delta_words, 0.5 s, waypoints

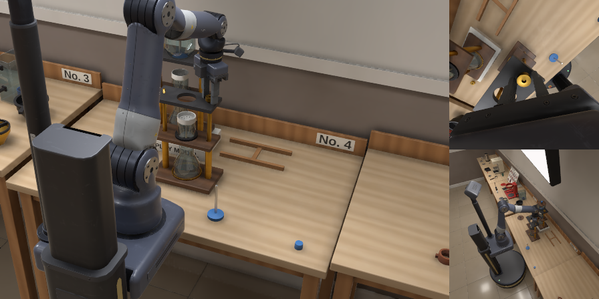R -13 823 1545, 0 100 0, 58 0 -82, 35. Base. Camera 1878, 2 55 84, 100 -4 0

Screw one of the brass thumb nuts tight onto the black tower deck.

R right 1 away 1 cw 17 close 35 B500500500
